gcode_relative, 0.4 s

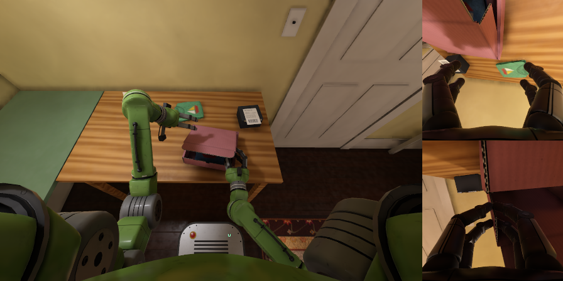R 439 -107 111, 99 -2 -14, 3 100 6, 0, tips 18 -6 146, 18 7 146, -18 8 147, -18 -5 146. L 540 128 199, 43 -33 -84, 27 93 -23, 112, tips 18 63 147, 18 -64 147, -18 -64 147, -18 64 146. Base. Head 0 57. Camera 101 0 742, 54 0 -84, 0 -100 0

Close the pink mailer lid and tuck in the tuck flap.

T1 G91 G1 X0.3 Y-0.1 Z-0.2 A0.0 B0.0 C0.0 S0.2
T2 G91 G1 X8.3 Y-31.1 Z1.2 A-4.1 B3.4 C-13.8 S112.0
